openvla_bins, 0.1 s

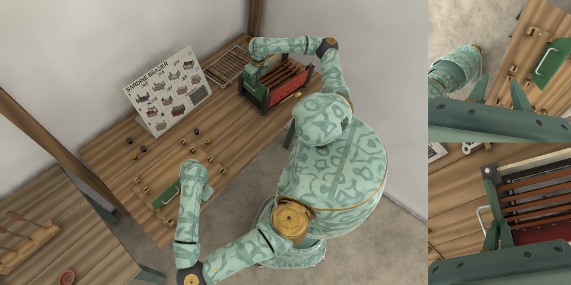R 201 -306 1277, 2 52 86, 79 -53 30, 6. L -55 204 960, 4 52 85, -81 -49 33, 44. Base. Camera 1912, -4 -52 -85

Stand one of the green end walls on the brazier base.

128 134 138 128 128 128 0 128 128 128 128 128 128 102 128 128 128
